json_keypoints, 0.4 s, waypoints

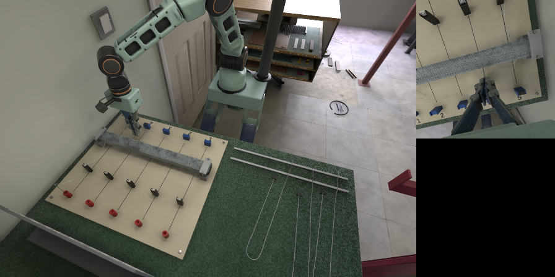R 493 -250 57, 6 0 -100, 1 -100 0, 0. Base. Camera 873 201 644, -58 -23 -78, -35 94 -2
{"arm": {"points": [485.6, -249.5, 176.8, 493.3, -239.4, 57.0, 493.4, -259.9, 57.0]}, "base": [0.0, 0.0, 0.000]}

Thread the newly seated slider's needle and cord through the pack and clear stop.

{"arm": {"points": [489.2, -249.4, 177.3, 495.3, -239.5, 57.4, 495.4, -259.5, 57.5]}, "base": [0.0, 0.1, 0.000]}
